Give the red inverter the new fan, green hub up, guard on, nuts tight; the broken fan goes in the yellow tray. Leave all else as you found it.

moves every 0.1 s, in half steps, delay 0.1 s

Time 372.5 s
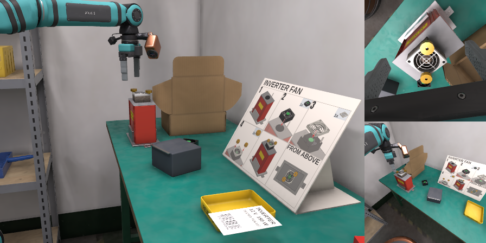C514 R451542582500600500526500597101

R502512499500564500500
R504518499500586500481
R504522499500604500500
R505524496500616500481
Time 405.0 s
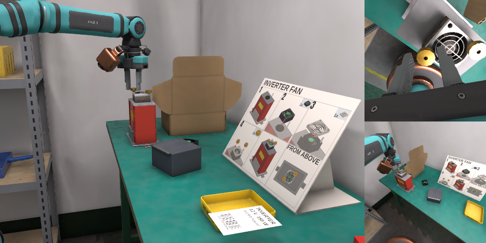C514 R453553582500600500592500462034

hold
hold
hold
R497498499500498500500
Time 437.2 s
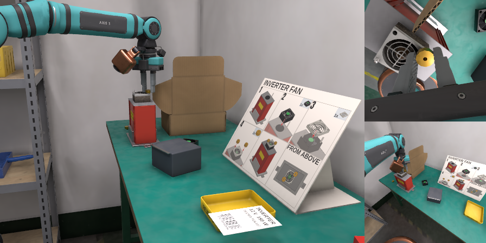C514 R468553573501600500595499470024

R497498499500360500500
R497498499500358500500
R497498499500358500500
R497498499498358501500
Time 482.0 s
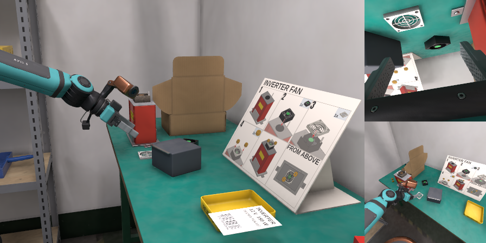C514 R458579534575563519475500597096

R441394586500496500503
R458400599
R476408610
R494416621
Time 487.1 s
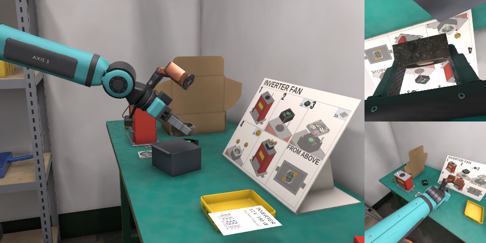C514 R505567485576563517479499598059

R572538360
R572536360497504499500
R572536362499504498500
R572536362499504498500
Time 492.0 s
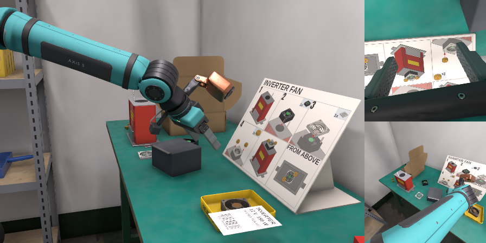C514 R517573479552578534444500583089

R459488657490462514503
R459490657490462514500
R459490657489462512503
R461494657489462512500
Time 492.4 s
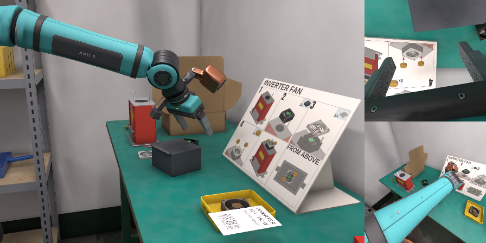C514 R512571500541583538431501572092

R461496657489462512500
R462502654487462512500
R463508652487464510500
R470530639488466508500
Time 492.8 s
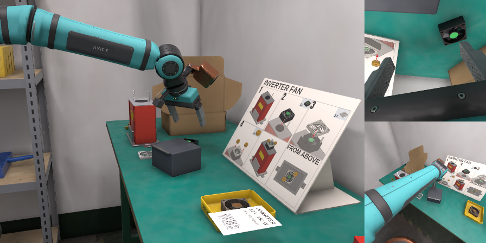C514 R506571526526589538417500556095

R477550622490472507500
R488562590495480504500
R496560560497488503500
R499542532
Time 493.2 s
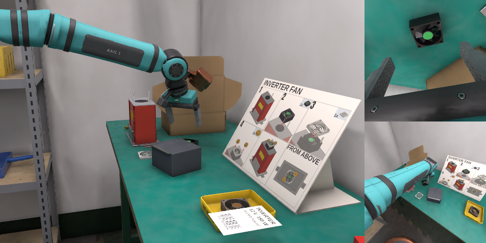C514 R503578544518592536410500543095

hold
hold
hold
hold
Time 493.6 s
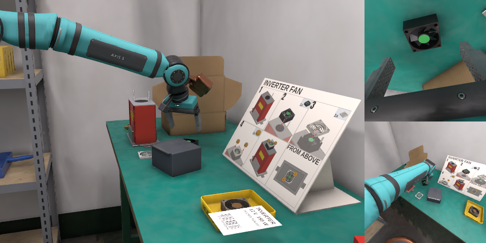C514 R504582547517592536409500542095

R500516508502500499495
R505536517502500499488
R511560528
R515572533500502500496
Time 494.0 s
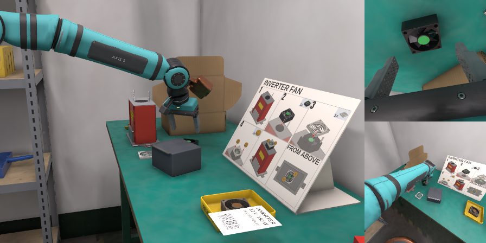C514 R504585548517592537409500542083

R514568531
R510558526500502500497
R508544518
R504532513
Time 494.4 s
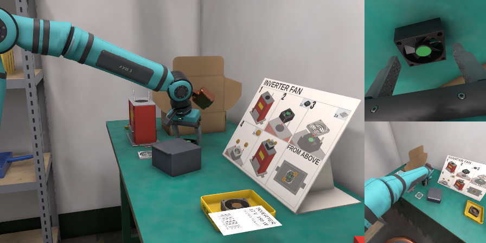C514 R507596553517592536410500543076

R503522510
hold
hold
hold
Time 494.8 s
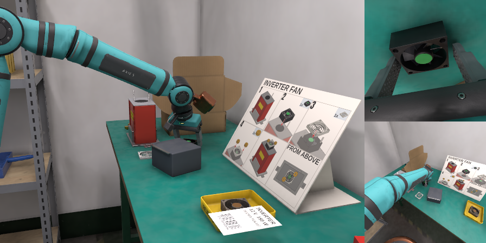C514 R507600554517592536410500543076

hold
R497496499500500500474
hold
hold
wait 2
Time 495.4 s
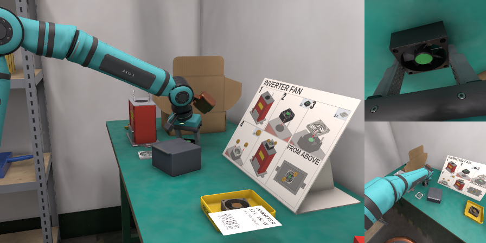C514 R507600554517592536410499543059

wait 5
R496496501
hold
hold
R496474501
R494448500499502498500
R482414497499506498500
R466390492499514498500
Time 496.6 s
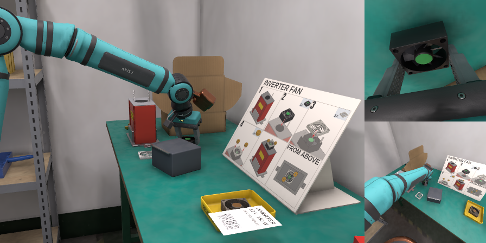C514 R507596555517592536410500543059

R446378488500524500500
R428374485500532500500
R417378484500538500500
R410380486500542500500
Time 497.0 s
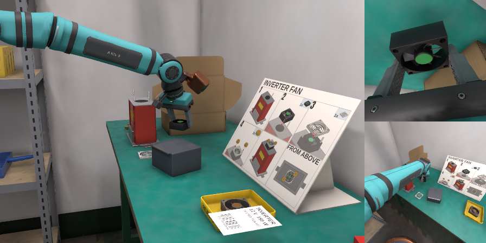C514 R499578553522592534416500554059

R406380494500544500500
R404382503500546500500
R405386517500548500500
R406394534500550500500
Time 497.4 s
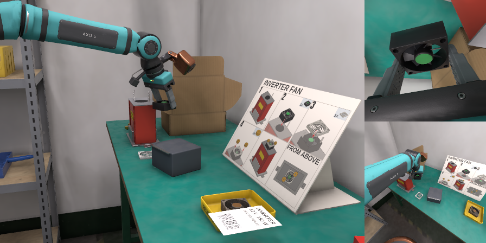C514 R485560552529592528431500572059

R410410560500550500500
R417426583500548500500
R427446602500546500500
R436462610500542500500
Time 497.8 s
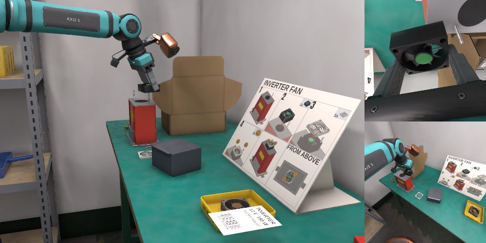C514 R472547561535592519452500588059

R449484598500534500500
R459504578500524500500
R476524549500516500500
R485534526
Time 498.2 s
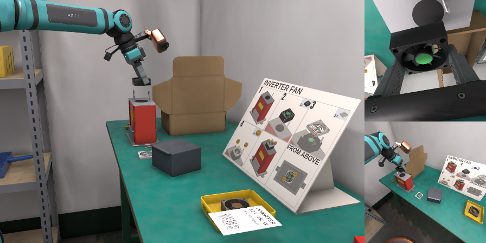C514 R464545576538592512469501595059

R493528511
hold
hold
R499500498
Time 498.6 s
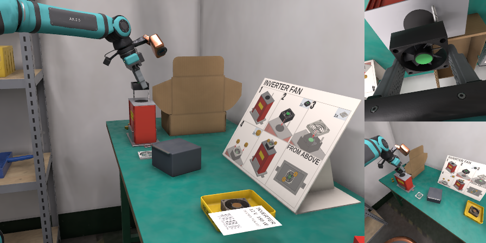C514 R463549579539592511471501596059

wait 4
R501498497
hold
hold
hold
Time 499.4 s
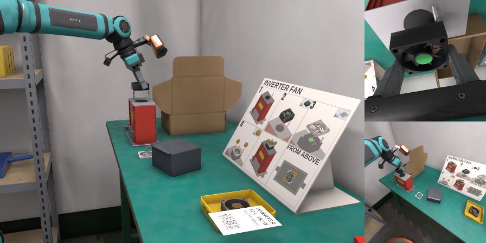C514 R463549578539592511471500596059

R501498497502500499500
R501500497
R501506497
R501510497
R499512498
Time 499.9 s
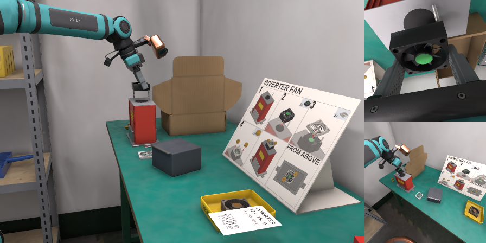C514 R464550578539591512471500596059

R499512498
R499516498500500500500
R499522498
R499498498
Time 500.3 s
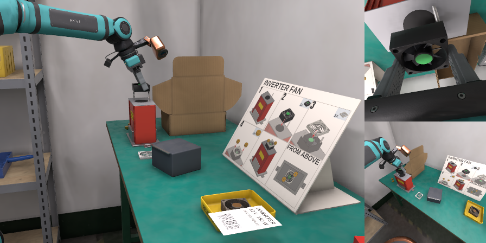C514 R464550578538591513471499596059

hold
hold
hold
hold
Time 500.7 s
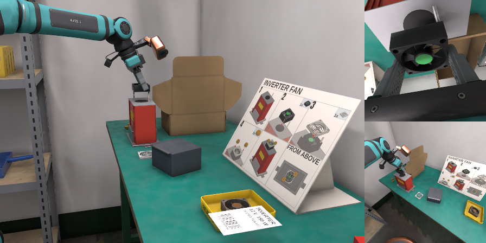C514 R464551578538592512471499596059

hold
R497498499
R497502499
R497508499
R497512499
R497518499
R497522499
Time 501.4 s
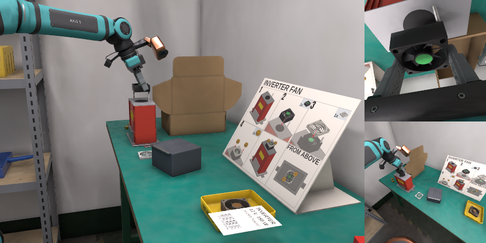C514 R464551578538591513472498596059

R497520499
R497512497
R497512497
R497512497
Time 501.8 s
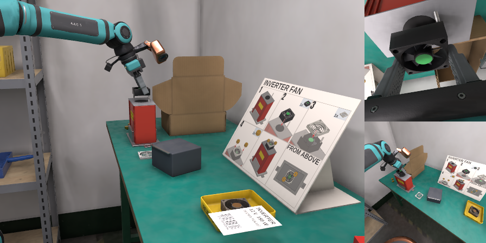C514 R464555578539591512472499596059

R497514497498498501500
R497514499
R497514499
R497514497
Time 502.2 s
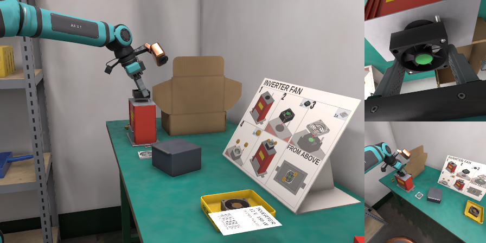C514 R464557578539591512471500596059

R497514497
R497514497
R497512497
R497508497
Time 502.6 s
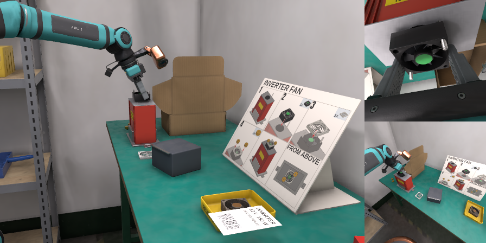C514 R464559578539591512471500596059

R497504497
hold
hold
hold
R499496498500500500500
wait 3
R497498499500500500517
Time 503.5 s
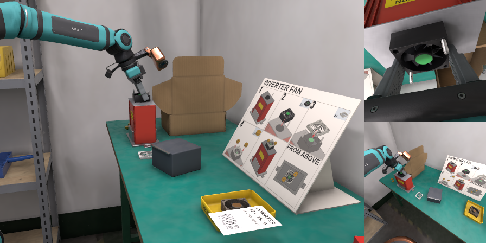C514 R464560578539591512471500596059

hold
hold
R499498498
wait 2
R495478497
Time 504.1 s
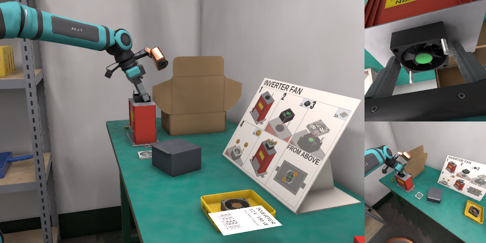C514 R464560578539591512471500596076

R489454493
R482426483499500498500
R477410465501500496506
R471420434503502489500
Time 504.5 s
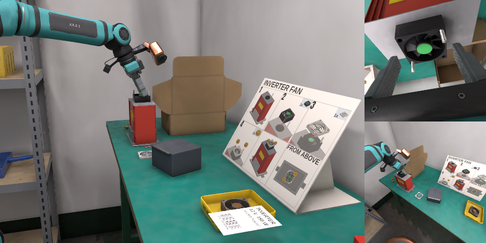C514 R463554577539591512471500596076

R468444403505502482510
R469476380507502477500
R472504368507502477505
R478530369507502477500
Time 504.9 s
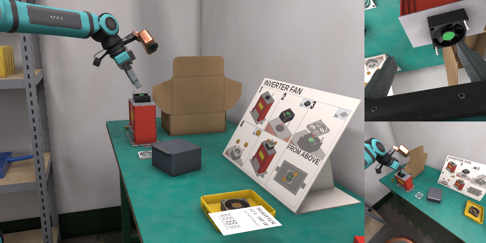C514 R458546563547587514472500596093

R482550374507504475500
R489570384507504475500
R493586395507504475500
R499602410505502475500
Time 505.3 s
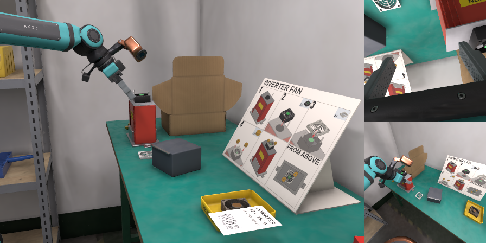C514 R456554544558580516474500596093

R503612422505502475500
R508618432505502475500
R511622440506504477503
R516618451506502479500
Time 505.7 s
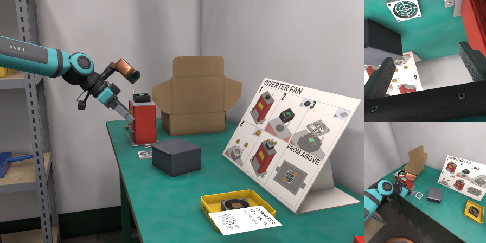C514 R457571532568571517475500597093

R522610462505502484500
R526590477
R526566490
R520538498
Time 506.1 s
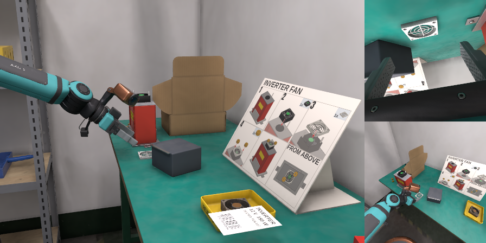C514 R460587527574564519476500597096

R510520499499500498500
hold
hold
hold
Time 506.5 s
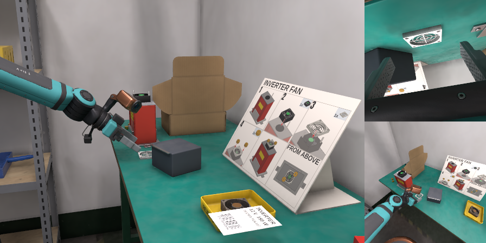C514 R462591527575564518476500597096

hold
R516510503500500500490
R534522508500500500484
R545534511
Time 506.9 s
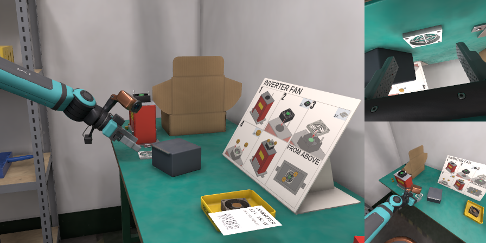C514 R463592527575564518476500597079

R545536511500502500496
R538532509
R530526508
hold
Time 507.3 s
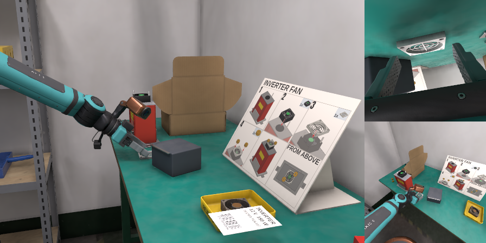C514 R470597528575564518477500597076

R509508501
hold
hold
hold
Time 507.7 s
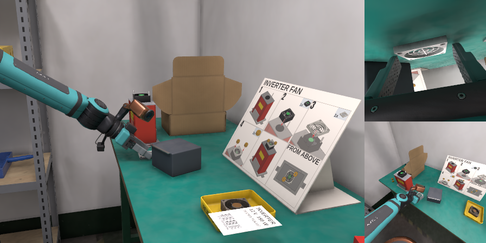C514 R472599529575564518477500597076

R499498498500498500474
hold
hold
hold
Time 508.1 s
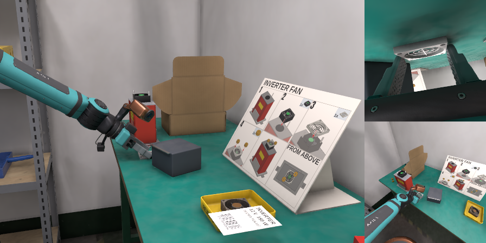C514 R472599529575564518476500597059

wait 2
R498474501
R499446503
R497408509
R494382521
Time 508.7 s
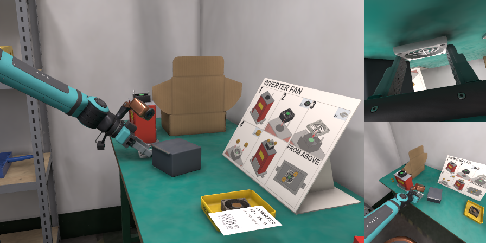C514 R472598529575564518476500597059

R493364538
R489360552500498500500
R487358565500496500500
R485362574
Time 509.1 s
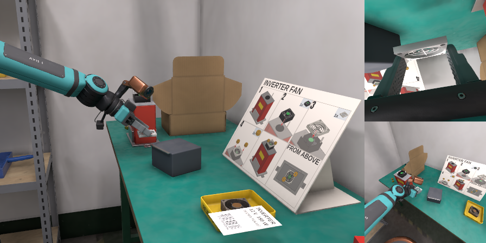C514 R472578534575564518476500597059

R483368585502496499500
R480376596502496499500
R475390608502496499500
R472406620500496500500
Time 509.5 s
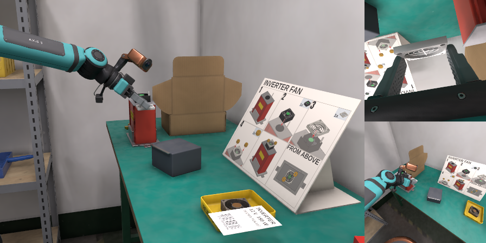C514 R469558546574564520474500597059

R469428629500496500500
R470448631500496500500
R471472616
R475494594502496499500
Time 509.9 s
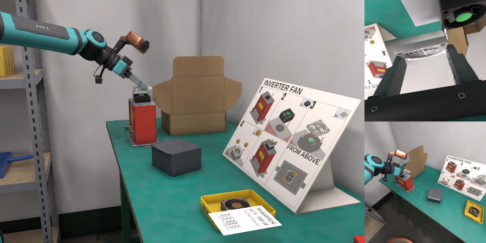C514 R465546565574564521473501596059

R483518560
R489530533
R495528512
R499518503
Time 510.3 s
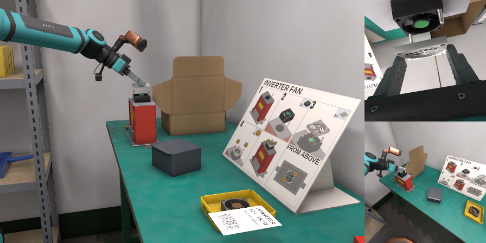C514 R462546577574564522471500596059

hold
hold
hold
hold
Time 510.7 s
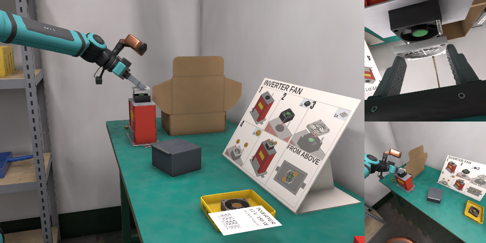C514 R462549578574564522471500596059

R497500499
R497504499
R497510499
R499512498
R499514498
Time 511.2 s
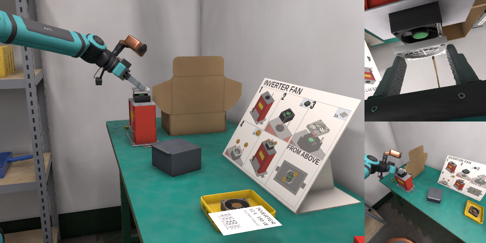C514 R462550578574564522471500596059

R499516498
R499520498
R497514499
R497512497
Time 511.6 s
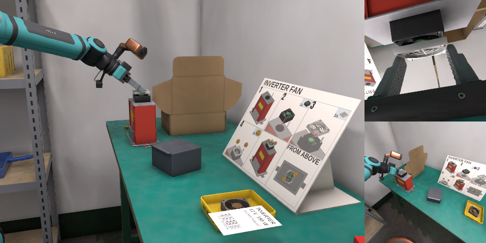C514 R462553578574564522471500596059

hold
hold
R497500499
hold
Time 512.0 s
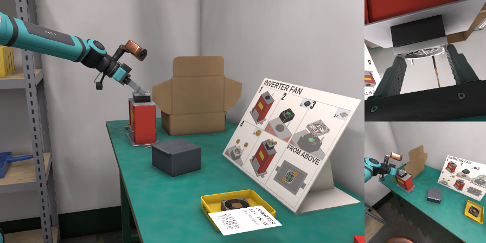C514 R462554578574563522471500596059

hold
R497500499500500500517
hold
hold
hold
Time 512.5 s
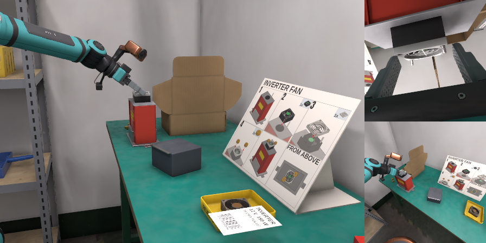C514 R462554578574563522471500596076

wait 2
R490478495
R480458496501498502500
R468446512498490507500
R465448534494480514497
R465466557490470522500
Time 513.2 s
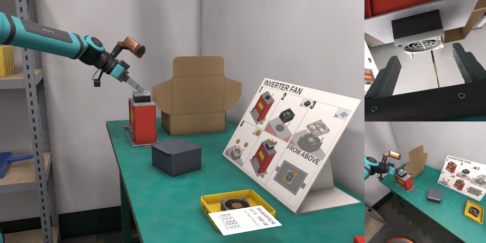C514 R460550578573564523470500595076

R469484568489464526500
R471498574487460527500
R471510574487460527500
R471520574485458526500
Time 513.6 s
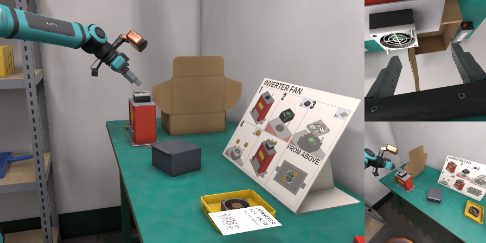C514 R455546587560574530455501589073

R472528572485460526496
R473536569482460524500
R475540567482460524500
R475546567480458523500
